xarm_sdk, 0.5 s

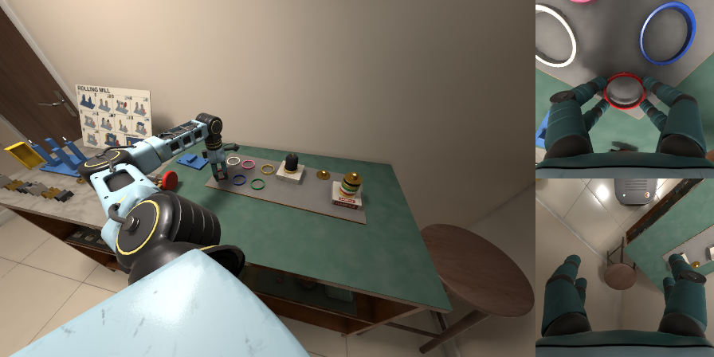R 395 -114 471, 0 0 -100, 0 100 0, 112, tips 19 -66 131, 19 66 131, -19 66 131, -19 -66 131. L 275 638 31, 0 0 -100, -34 -94 0, 44, tips 19 30 130, 19 -30 131, -19 -30 130, -19 30 130. Base. Head 54 44. Camera 101 69 537, 43 58 -69, 80 -59 0
right.set_servo_cartesian([395.5, -113.8, 471.3, -179.9, -0.1, 180.0])
right.set_gripper_position(850)
right.move_thumb(18.6, -65.8, 131.2)
right.move_index(18.6, 65.7, 131.2)
right.move_middle(-18.6, 65.7, 131.2)
right.move_ring(-18.6, -65.7, 131.2)
left.set_servo_cartesian([274.8, 638.1, 31.2, -179.9, 0.0, -19.9])
left.set_gripper_position(333)
left.move_thumb(18.8, 30.1, 130.3)
left.move_index(18.6, -29.8, 130.5)
left.move_middle(-18.6, -29.8, 130.5)
left.move_ring(-18.6, 29.8, 130.5)
base.move(0.0, 0.0, 0.0)
head.move(53.6, 43.6)

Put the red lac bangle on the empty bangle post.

right.set_servo_cartesian([395.4, -114.1, 471.4, -179.9, 0.0, 180.0])
left.set_servo_cartesian([335.7, 597.1, 111.9, -179.8, 0.0, -20.6])
left.set_gripper_position(211)
left.move_thumb(18.5, 21.8, 129.0)
left.move_index(18.6, -15.8, 127.7)
left.move_middle(-18.6, -15.9, 127.7)
left.move_ring(-18.6, 15.7, 127.6)
